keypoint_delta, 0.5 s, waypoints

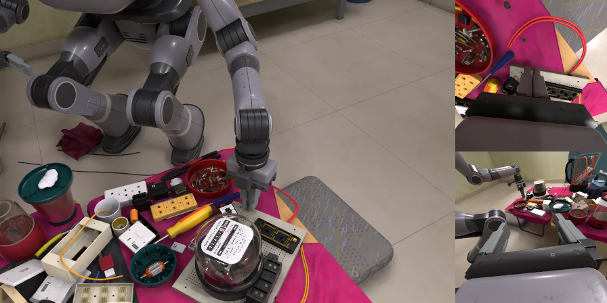R -560 443 783, 84 22 -50, -51 -3 -86, 94. L 18 638 530, -4 100 -7, 87 0 -49, 6. Camera 948, -3 67 74, 100 5 0

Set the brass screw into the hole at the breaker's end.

L499497497503499497495499501
